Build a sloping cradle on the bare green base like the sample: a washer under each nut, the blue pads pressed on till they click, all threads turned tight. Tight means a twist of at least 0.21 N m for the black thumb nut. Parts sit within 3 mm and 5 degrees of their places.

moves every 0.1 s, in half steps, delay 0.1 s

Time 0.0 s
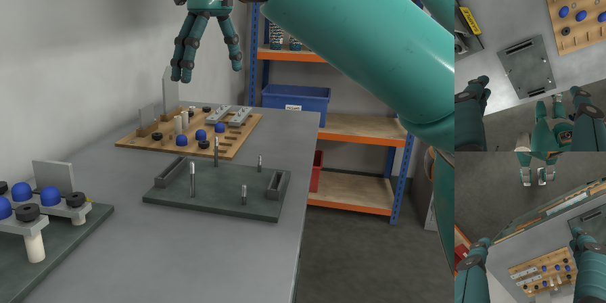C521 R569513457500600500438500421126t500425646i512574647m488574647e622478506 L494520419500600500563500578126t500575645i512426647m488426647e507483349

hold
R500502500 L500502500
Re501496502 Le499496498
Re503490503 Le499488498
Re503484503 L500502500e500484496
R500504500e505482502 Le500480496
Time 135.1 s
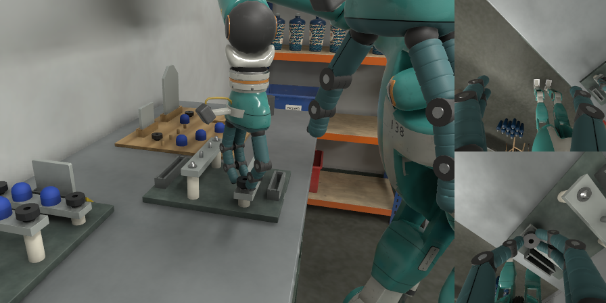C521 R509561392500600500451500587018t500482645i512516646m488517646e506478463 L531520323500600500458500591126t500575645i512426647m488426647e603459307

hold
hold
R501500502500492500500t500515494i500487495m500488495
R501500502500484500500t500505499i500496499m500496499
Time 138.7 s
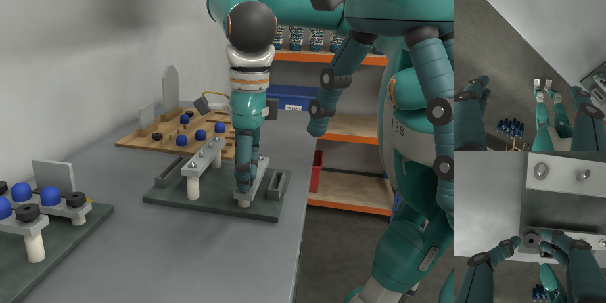C521 R509561392499600500510500600030t500476646i512523647m488523646e503492467 L531520323500600500458500591126t500575645i512426647m488426647e603459307

Rt500505500i500495500m500495500
hold
Rt500505500i500495500
Rt500505500i500495500m500495500
Rt500504499i500497499m500497499
Rt500512495i500491497m500491497
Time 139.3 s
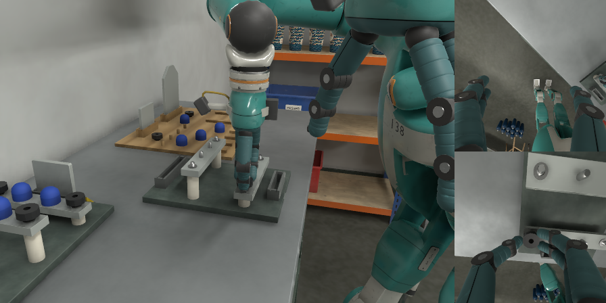C521 R509561392499600500510500599021t500480646i512518647m488519647e503492467 L531520323500600500458500591126t500575645i512426647m488426647e603459307

Rt500519491i500486494m500486494
Rt500521490i500484494m500484494
R500500500500514500500t500521491i500484494m500484494
R500500500500540500500e500492500
R500498500500570500500t500518492i500487495m500485495
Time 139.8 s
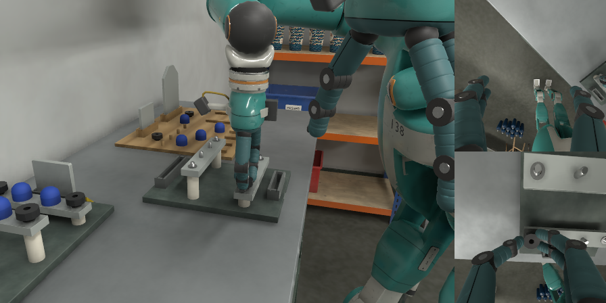C521 R508561392499600500518500598018t500482645i512516646m488518646e503492466 L531520323500600500458500591126t500575645i512426647m488426647e603459307

R499498503500596500500t500514494i500490496m500488496
R499498503500610500500e501492502
R499500503498614501500
R498500501499616503500e501490502
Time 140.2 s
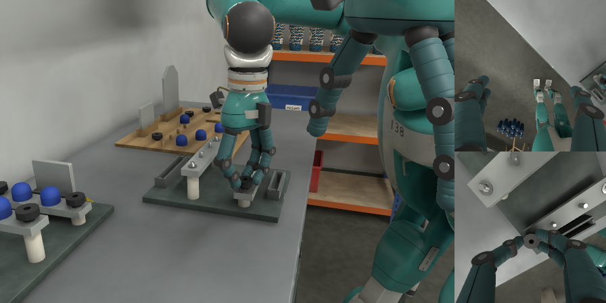C521 R508561393500600500580500561018t500482645i512517646m488518646e503491466 L531520323500600500458500591126t500575645i512426647m488426647e603459307

R499500503500618500500
R501500502500616500500t500516493i500488496m500487495
R501500502500616500500e502488499
R501500502501616502500
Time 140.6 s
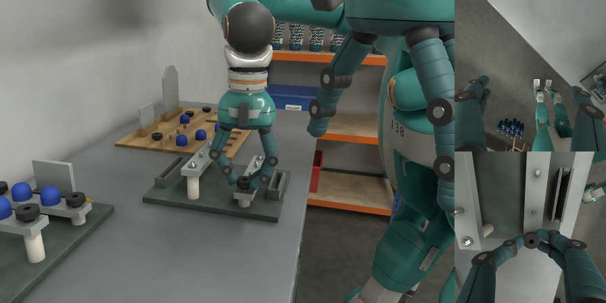C521 R508561393500600500597500477018t500482645i512517646m488518646e503490467 L531520323500600500458500591126t500575645i512426647m488426647e603459307

R501498502501616502500t500514494i500490496m500488496
R501500502500616500500t500516494i500488496m500486496e502492499
R500500500498616501500t500514495i500489497m500488496
R500500500501616502500
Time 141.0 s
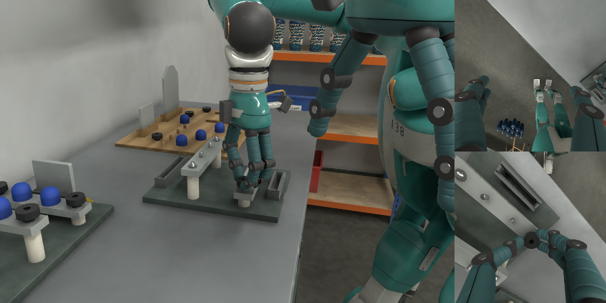C521 R509561393500600500544500410018t500482645i512517646m488518646e504487467 L531520323500600500458500591126t500575645i512426647m488426647e603459307

R501500502501618502500t500517493i500488495m500487495e503488496
R500500500501618502500t500519492i500486494m500485494
R500500500500616500500t500520491i500484494m500483494
R500500500500616500500i500485494e502488499
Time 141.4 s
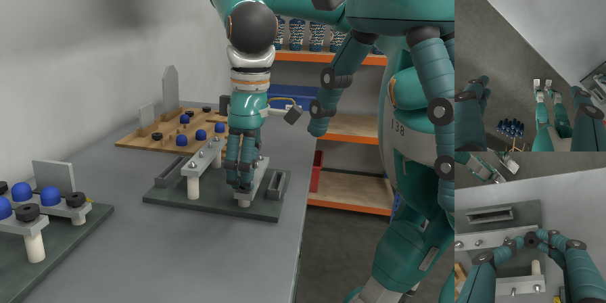C521 R509561393500600500458500409018t500482645i512516646m488518646e504485466 L531520323500600500458500591126t500575645i512426647m488426647e603458307

R500500500500616500500
R500500500501616502500
R500500500501616502500e504484496
R500500500500616500500
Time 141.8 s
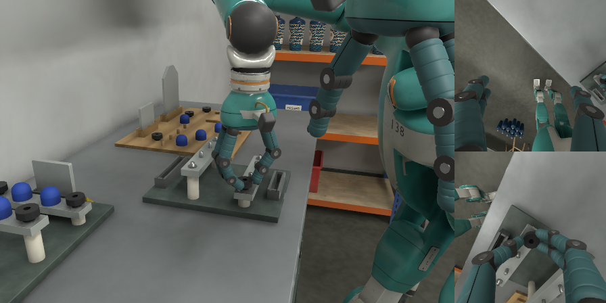C521 R509561393500600500403500475018t500482645i512516646m488517646e504483465 L531520323500600500458500591126t500575645i512426647m488426647e603459307

R500500500500618500500
R500500500500616500500e504484496
R500500500501616502500
R500500500501602502500
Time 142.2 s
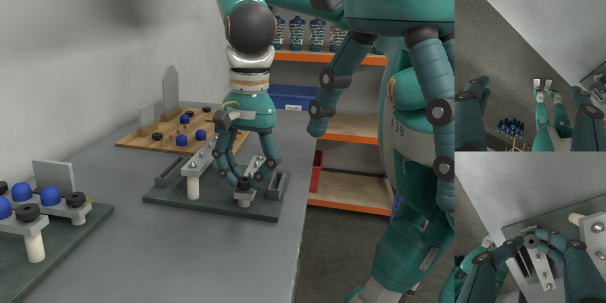C521 R509561392500600500419500559018t500482645i512516646m488517646e505480464 L531520323500600500458500591126t500575645i512426647m488426647e603459307

R501500502500578500500
R501500502500548500500
R501500502500520500500
hold
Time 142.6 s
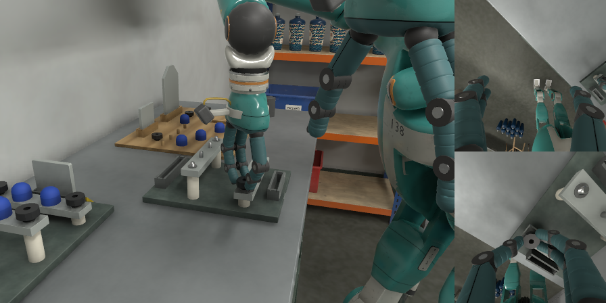C521 R509561392500600500458500591018t500482645i512516646m488517646e506479463 L531520323500600500458500591126t500575645i512426647m488426647e603459307

R501500502500500500500
hold
R503498501500496500500t500511496i500493498m500492497
R503498501500490500500t500501500i500500501m500499500
R501500502500480500500t500498500i500501500m500501500
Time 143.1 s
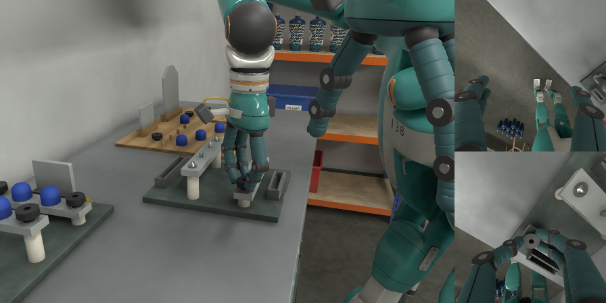C521 R509561392500600500457500590019t500482645i512517646m488518646e506478463 L531520323500600500458500591126t500575645i512426647m488426647e603459307

R501500502500466500500t500497500i500502500m500503500e500498500
R503500501500446500500t500497499i500503499m500504500
R503500501500424500500t500497500i500504500m500504500
R500500500500408500500t500498500i500503499
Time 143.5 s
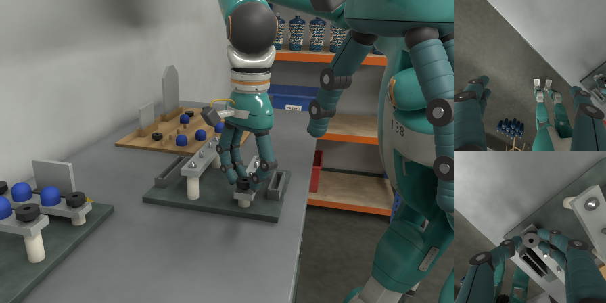C521 R509561393500600500430500572025t500478645i512520646m488521647e506479464 L531520323500600500458500591126t500575645i512426647m488426647e603459307

R500500500501398497500e497510504
R501500502501392497500t500499500i500502500
R501500502500392500500
R499502503500392500500m500501500e497510504
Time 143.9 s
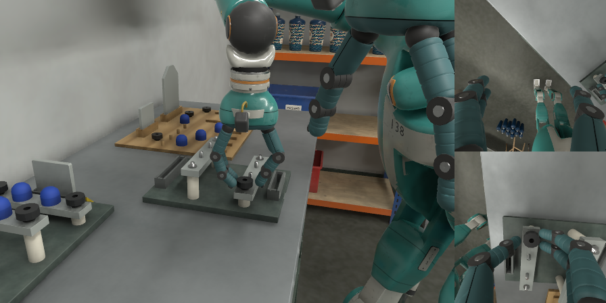C521 R509561393500600500400500502029t500476645i512522646m488523647e505481464 L531520323500600500458500591126t500575645i512426647m488426647e603459307

R499500503500390500500
R498498501500390500500
R498500501500392500500e497508504
R498502501502392499500
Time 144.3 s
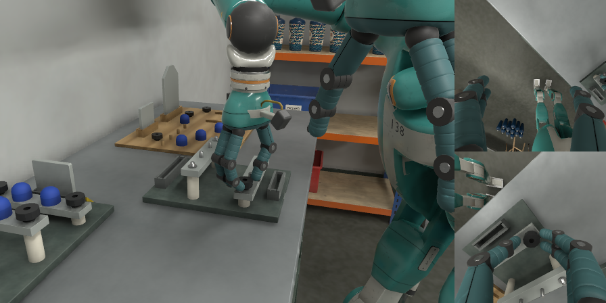C521 R509561393499600500431500427030t500476645i512523646m488524647e504484466 L531520323500600500458500591126t500575645i512426647m488426647e603459307

R498500501501390497500
R498498501499392498500e499508503
R498500501500392500500
R499500498500392500500
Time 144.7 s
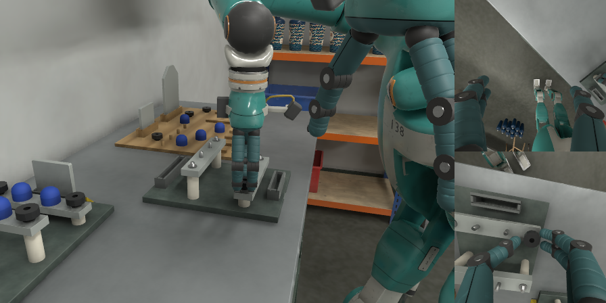C521 R508561393500600500507500400030t500476645i512523646m488524647e504486467 L531520323500600500458500591126t500575645i512426647m488426647e603459307

R499502498502390499500e499508498
R497500499500390500500
R499500498500390500500
R500502500502392499500e499506498
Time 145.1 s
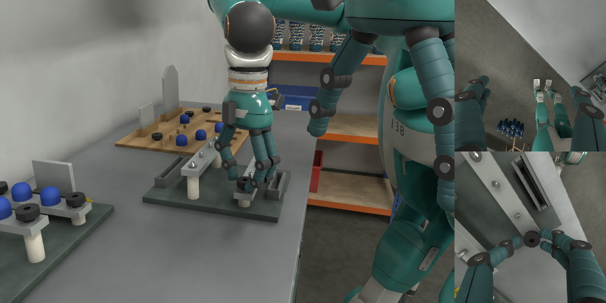C521 R508561393500600500578500438030t500476645i512523646m488524647e504488467 L531520323500600500458500591126t500575645i512426647m488426647e603458307

R499500498502392499500
R499498498499392498500
R501500497499392498500e498504501
R499500498500390500500
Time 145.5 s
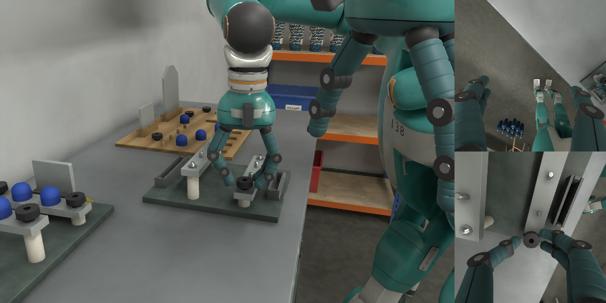C521 R508561393500600500599500516030t500476645i512523646m488524647e503490467 L531520323500600500458500591126t500575645i512426647m488426647e603459307

R501500497500390500500
R502500499500390500500e500504500
R502502499500392500500
R502500499500404500500
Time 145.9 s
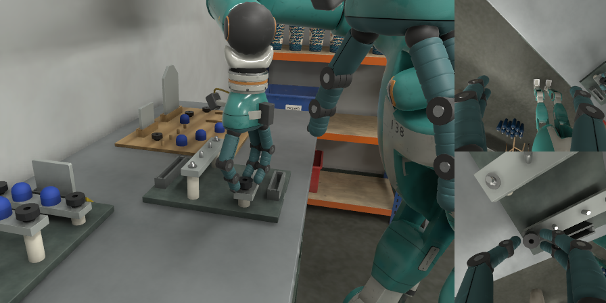C521 R508561392500600500555500584030t500476645i512523646m488524647e503491466 L531520323500600500458500591126t500575645i512426647m488426647e603459307

R502500499502426499500
R500500500500452500500
R500500500500480500500
R500500500500496500500
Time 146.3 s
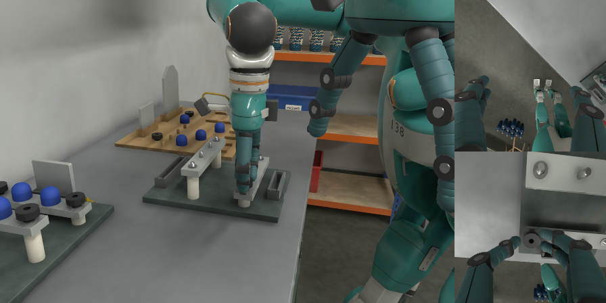C521 R509561392500600500510500599030t500476645i512523646m488524647e503492466 L531520323500600500458500591126t500575645i512426647m488426647e603459307

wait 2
Rt500505500i500496500m500495500
hold
Rt500505500i500496500m500495500
Rt500505500i500496500m500495500
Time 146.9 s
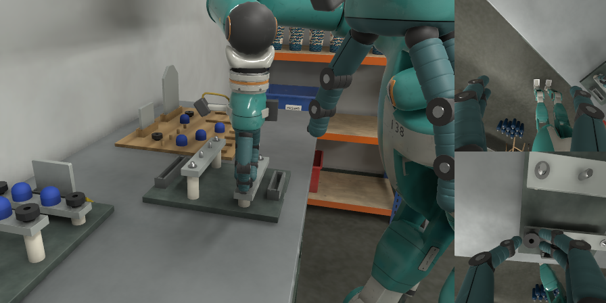C521 R509561392500600500509500600025t500479645i512521646m488521647e503492466 L531520323500600500458500591126t500575645i512426647m488426647e603459307

Rt500499500i500496500m500495500
Rt500504499i500498500m500497499
Rt500512495i500492497m500491496
Rt500520491i500487495m500486494
R500500500500514500500t500522490i500485494m500484494e502492499
R498498501500540500500i500485494
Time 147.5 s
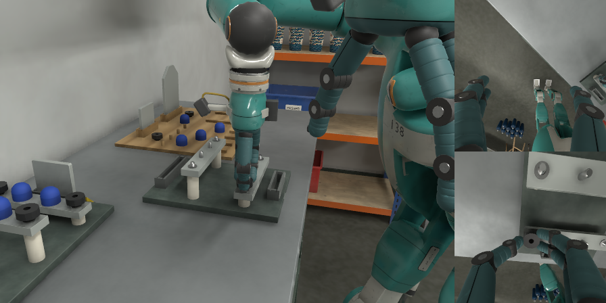C521 R509562392500600500510500600019t500482645i512518646m488517646e503493466 L531520323500600500458500591126t500575645i512426647m488426647e603459307

R498498501500570500500m500484494
R498500501500596500500e500494500
R499498503498612501500
R499498503499616503500
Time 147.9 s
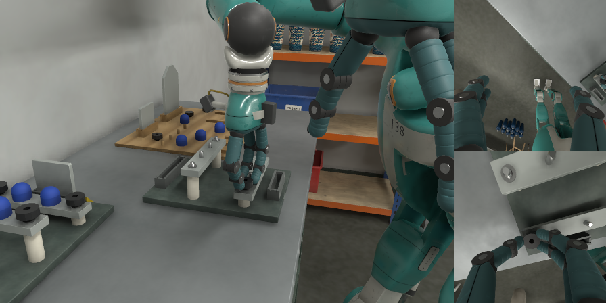C521 R508562392500600500556500583018t500483645i512517646m488518646e503491466 L531520323500600500458500591126t500575645i512426647m488426647e603459307

R499498503500618500500e502490499
R499498503500618500500
R501500502500618500500
R501500502501616502500e500490500
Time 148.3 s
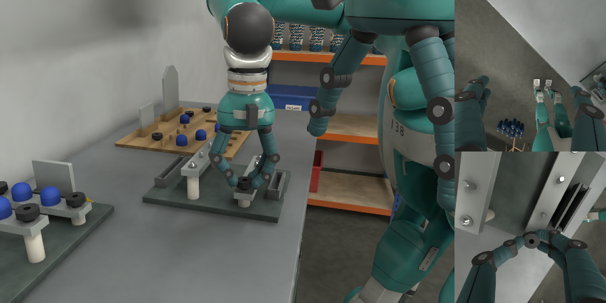C521 R508562393500600500600500509018t500483645i512517646m488518646e503490467 L531520323500600500458500591126t500575645i512426647m488426647e603458307

R501498502501618502500
R501498502500616500500
R501498502498618501500e503490501
R501498502499616503500
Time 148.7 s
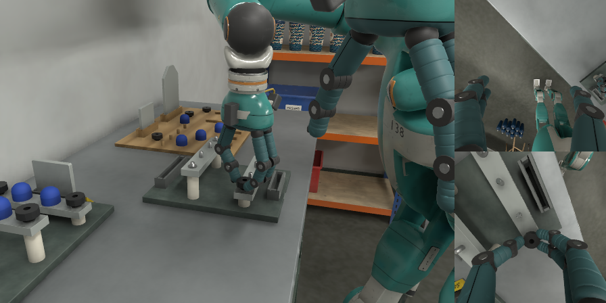C521 R508562393500600500570500429018t500483645i512517646m488518646e503488467 L531520323500600500458500591126t500575645i512426647m488426647e603459307

R501500502501616502500
R502500499500616500500e503488496
R502498499500618500500
R502498499500616500500
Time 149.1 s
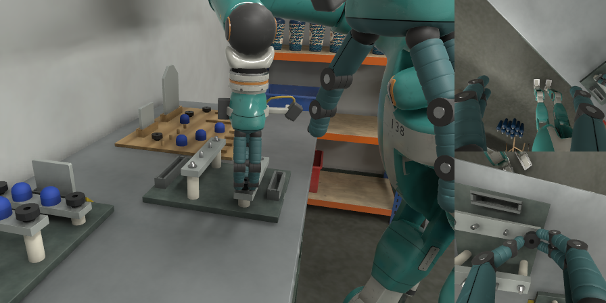C521 R509562393500600500489500401018t500483645i512517646m488518646e504486466 L531520323500600500458500591126t500575645i512426647m488426647e603459307

R500500500500616500500e502488495
R500498500501618502500
R500498500501618502500
R500500500500616500500e504488494
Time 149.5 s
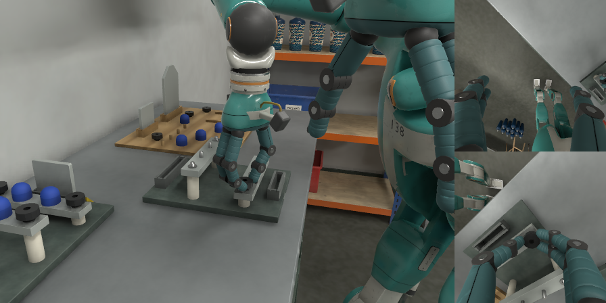C521 R509562393500600500416500446018t500483645i512518646m488517646e504484465 L531520323500600500458500591126t500575645i512426647m488426647e603459307

R499498498500616500500
R499498498500618500500
R500500500500616500500e504486496
R498498501501616502500
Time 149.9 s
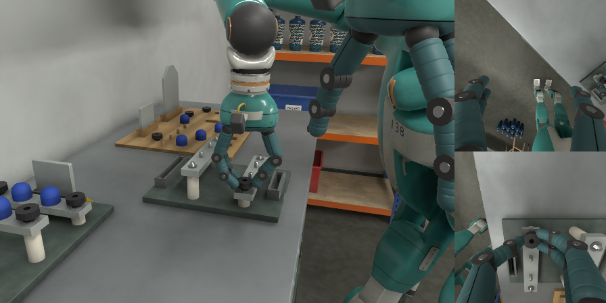C521 R509562392500600500405500531018t500483645i512517646m488517646e505482464 L531520323500600500458500591126t500575645i512426647m488426647e603459307

R498498501501602502500
R500500500500578500500
R500498500500548500500
R501498502500522500500
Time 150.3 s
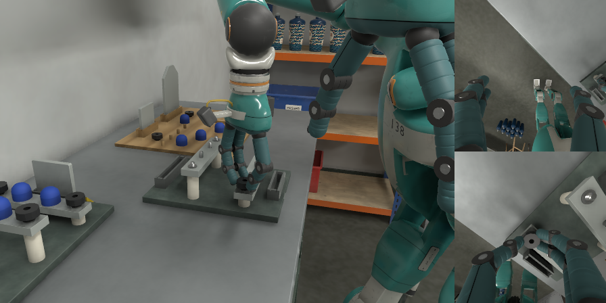C521 R509562392500600500451500587018t500483645i512517646m488517646e506479463 L531520323500600500458500591126t500575645i512426647m488426647e603459307

hold
hold
R501498502500494500500t500515494i500489496m500488496
R501498502500486500500t500505498i500496499m500496499
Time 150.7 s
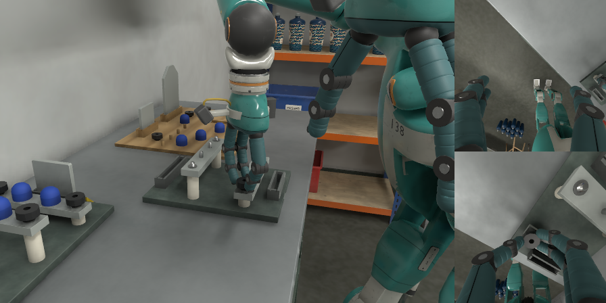C521 R509562392500600500460500592018t500483645i512517646m488517646e506479463 L531520323500600500458500591126t500575645i512426647m488426647e603459307

R501498502500470500500t500499500i500501500m500501500e500496500
R501500502500456500500t500498500i500502500m500502500
R503500501500436500500t500498500i500503500m500504500
R501498502500416500500t500497500i500503500m500504500
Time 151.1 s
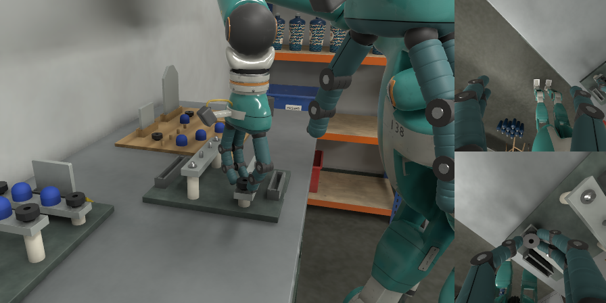C521 R509562392500600500442500582022t500480645i512519646m488519647e506479463 L531520323500600500458500591126t500575645i512426647m488426647e603459307

R501500502499402498500i500503500e497510504
R501502502501394497500t500498500i500502500m500502500
R500500500500392500500t500498500
R501500502500392500500i500501500m500501500e497510504
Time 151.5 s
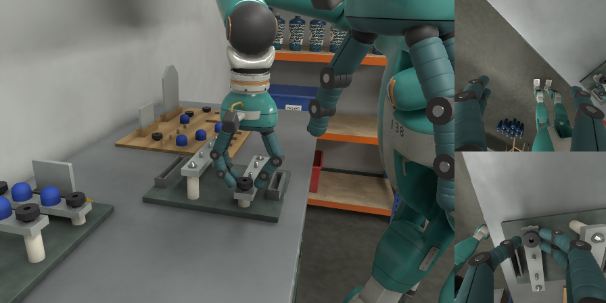C521 R509562393500600500403500523028t500477645i512522646m488522647e505481464 L531520323500600500458500591126t500575645i512426647m488426647e603459307

R499500503500392500500
R499500503500390500500
R498500501499390498500e497508504
R498500501501392497500
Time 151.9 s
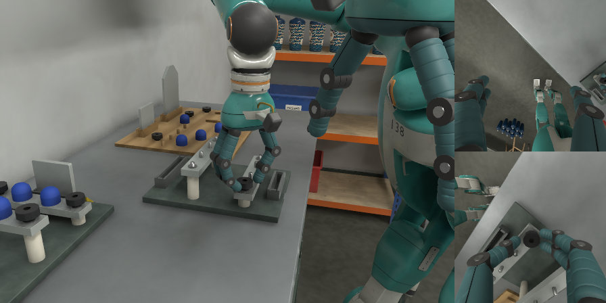C521 R509562393499600500417500444030t500476645i512523646m488523647e504484466 L531520323500600500458500591126t500575645i512426647m488426647e603459307

R498500501500392500500
R498500501500390500500e499508503
R498500501500390500500
R499500498500392500500
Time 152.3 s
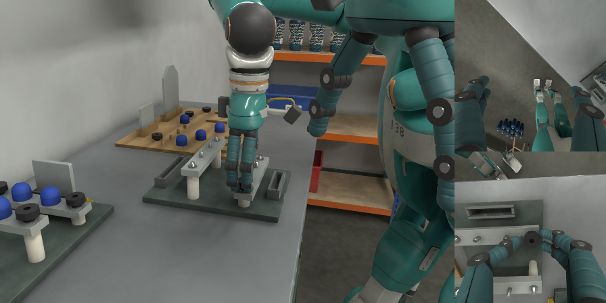C521 R509562393500600500486500401030t500476645i512523646m488523647e504486467 L531520323500600500458500591126t500575645i512426647m488426647e603459307

R499502498502392499500e499506498
R497500499502390499500
R499498498500390500500
R499500498500392500500e500506500
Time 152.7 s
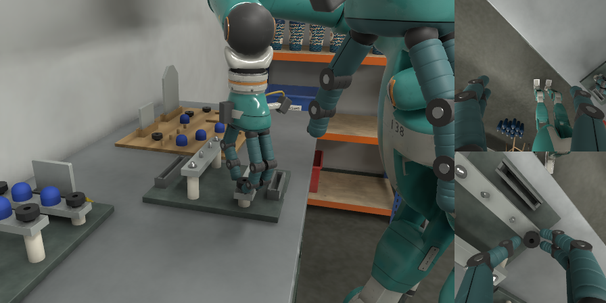C521 R508562393500600500564500423030t500476645i512523646m488523647e503488466 L531520323500600500458500591126t500575645i512426647m488426647e603459307

R499500498500390500500
R499500498500390500500
R500502500502390499500e499506498
R501500497502392499500
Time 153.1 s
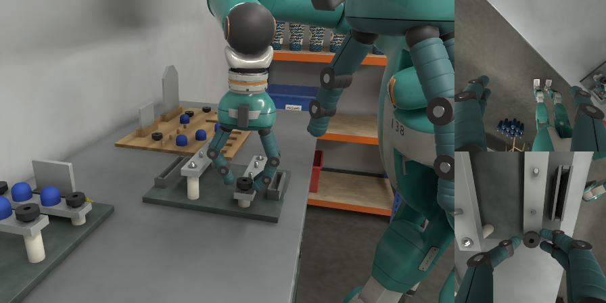C521 R508562393499600500600501495030t500476645i512523646m488523647e503490467 L531520323500600500458500591126t500575645i512426647m488426647e603458307

R501498497499392498500
R502500499499390498500e498504501
R500500500500390500500
R502500499500396500500
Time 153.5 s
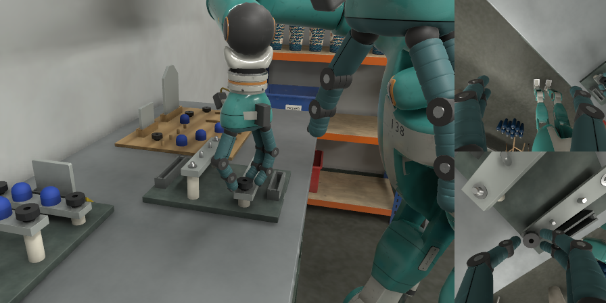C521 R508562392500600500571500570030t500476645i512523646m488523647e503491466 L531520323500600500458500591126t500575645i512426647m488426647e603459307

R502498499500412500500
R500500500500438500500e501498497
R500500500500466500500
hold
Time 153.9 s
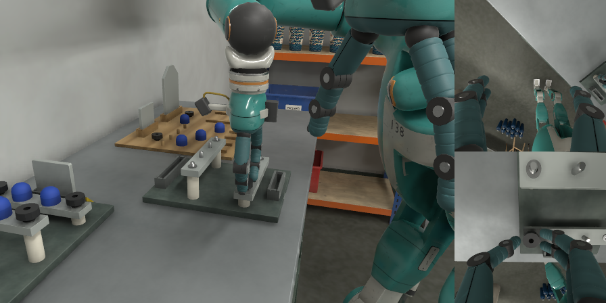C521 R509562392500600500514500599030t500476645i512523646m488523647e503492466 L531520323500600500458500591126t500575645i512426647m488426647e603459307

hold
hold
Rt500504500i500496500m500496500
Rm500495500
Rt500504500i500496500m500495500
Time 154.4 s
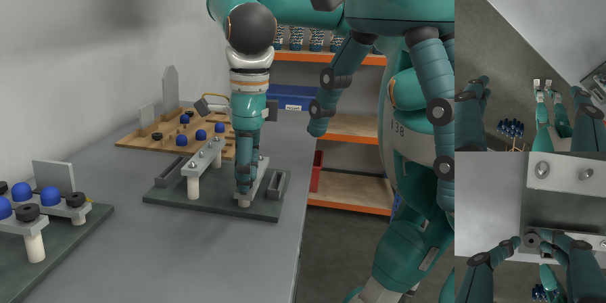C521 R509562392500600500509500600029t500476645i512523646m488523647e503492466 L531520323500600500458500591126t500575645i512426647m488426647e603459307

Rt500504500i500496500m500495500
Rt500504500i500496500m500495500
Rt500499500i500496500m500499500
Rt500506498i500496499m500495498
Rt500517493i500488496m500486495
Rt500527487i500481492m500479491
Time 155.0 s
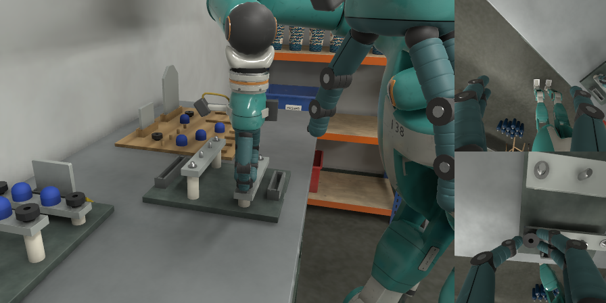C521 R509562392500600500509500600019t500481645i512517647m488517647e503492467 L531520323500600500458500591126t500575645i512426647m488426647e603459307

Rt500527487i500480492m500479491
R500500500500504500500m500479491
R500500500500528500500t500524488i500481492
R498500501500554500500t500524489m500480492
R498500501500580500500t500523489i500482493
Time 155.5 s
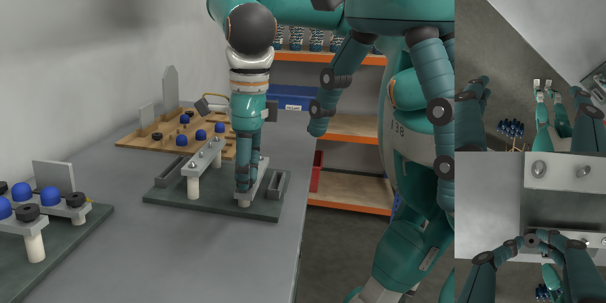C521 R509562392500600500518500598017t500483645i512517646m488517646e503492466 L531520323500600500458500591126t500575645i512426647m488426647e603459307

R498500501500596500500e502492499
R498500501500604500500i500483493m500481492
R499500503501606502500
R499500503501604502500e500492500
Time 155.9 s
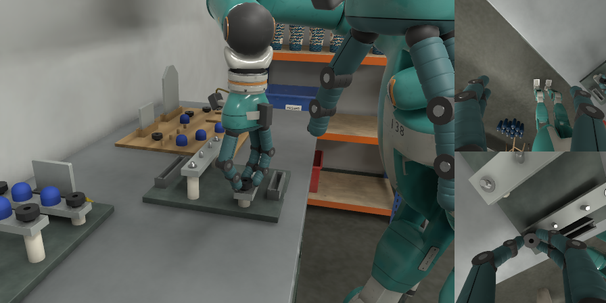C521 R508562392500600500576500565017t500483645i512517646m488517646e503491466 L531520323500600500458500591126t500575645i512426647m488426647e603458307

R499500503499606503500
R499500503498606501500
R499500503500606500500e501492502
R501500502500604500500
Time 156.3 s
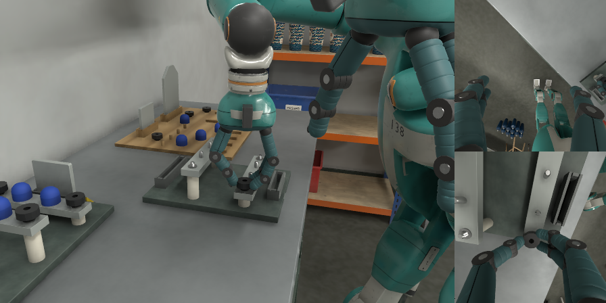C521 R508562393500600500599500490017t500483645i512517646m488517646e503490467 L531520323500600500458500591126t500575645i512426647m488426647e603459307

R501500502501606502500
R501500502501606502500e502490499
R501500502500606500500
R501500502500606500500t500522490
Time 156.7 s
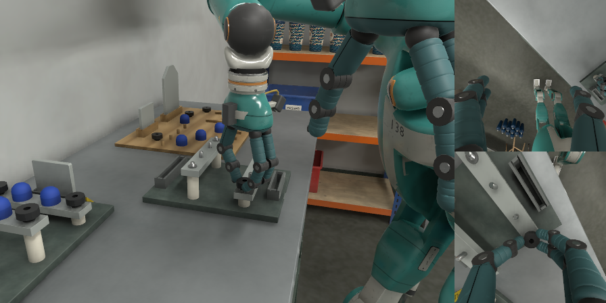C521 R508562393500600500562500422017t500483645i512517646m488517646e503488466 L531520323500600500458500591126t500575645i512426647m488426647e603459307

R503500501501606502500e501490497
R503500501501606502500
R503500501500604500500e503488496
R503500501500592500500
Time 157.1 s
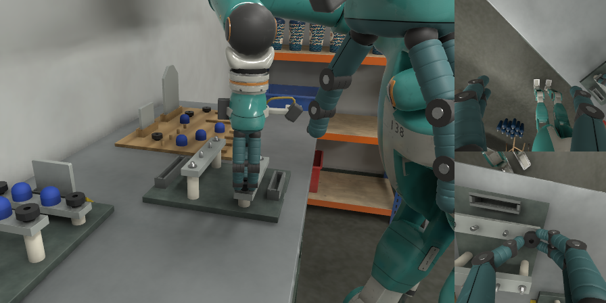C521 R509562393500600500487500401017t500483645i512517646m488517646e504486466 L531520323500600500458500591126t500575645i512426647m488426647e603459307

R502500499500578500500
R502500499500562500500
R500500500500550500500
R500500500500546500500
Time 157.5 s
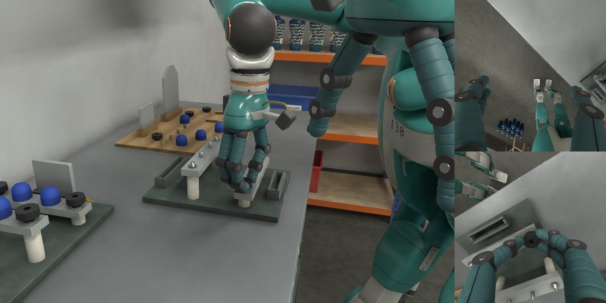C521 R509562393500600500433500426017t500482645i512517646m488517646e504485466 L531520323500600500458500591126t500575645i512426647m488426647e603459307

R500500500501544502500e503490496
R500500500501544502500
R500500500500544500500
R500500500500546500500
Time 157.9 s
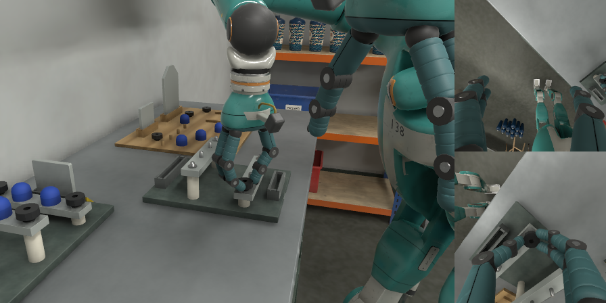C521 R509562393499600500412500452017t500482645i512517646m488517646e504484465 L531520323500600500458500591126t500575645i512426647m488426647e603459307

R500500500500544500500
R500500500500544500500
R500500500500544500500e502490499
R500500500500544500500
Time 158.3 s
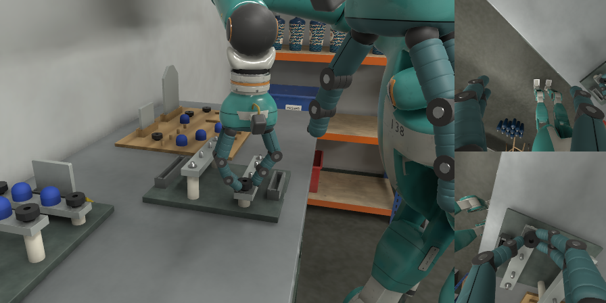C521 R509562393500600500401500485017t500482645i512517646m488517646e504484465 L531520323500600500458500591126t500575645i512426647m488426647e603459307

R500500500500544500500
R500500500500546500500
R500500500500544500500
R500500500500544500500
